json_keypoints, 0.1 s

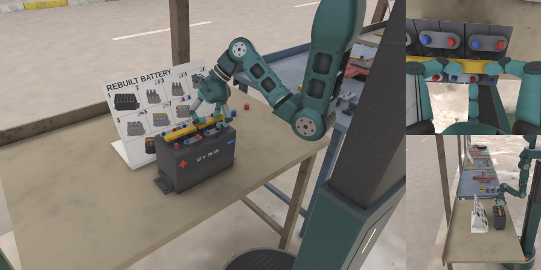R 321 110 177, 3 1 -100, -44 -90 -2, 42, tips 0 -29 133, 26 15 133, -25 15 137. Base. Camera -273 591 664, 66 -49 -57, -59 -80 1
{"arm": {"points": [317.2, 108.9, 296.5, 334.6, 138.0, 177.3, 307.2, 82.0, 175.9], "thumb": [0.0, -29.3, 133.0], "index": [25.7, 14.9, 132.5], "middle": [-25.5, 14.7, 136.6]}, "base": [0.0, 0.0, 0.000]}

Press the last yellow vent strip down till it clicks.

{"arm": {"points": [319.8, 109.2, 280.6, 330.0, 131.2, 160.5, 308.4, 86.8, 160.6], "thumb": [0.0, -23.3, 134.0], "index": [18.7, 10.9, 132.5], "middle": [-16.5, 9.7, 131.6]}, "base": [0.1, 0.0, 0.000]}
